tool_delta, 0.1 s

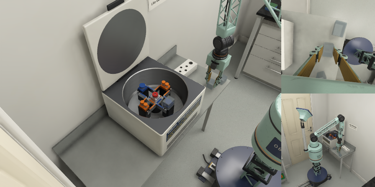R 418 1116 1009, 0 100 0, 74 0 -67, 43. Base. Camera 1167, -5 77 64, 100 6 0

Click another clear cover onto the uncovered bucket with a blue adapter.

R486490462500500500491 B500500500
